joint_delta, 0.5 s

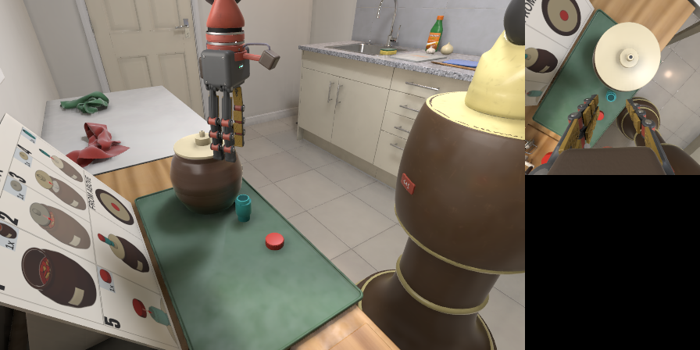R joints -6 21 28 86 0 43 28, 630 65 188, 1 -1 -100, -37 -93 0, 56. Torso joints 243. Camera 583 590 431, -2 -85 -52, -100 3 -1

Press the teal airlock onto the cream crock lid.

R486534536505502427595500
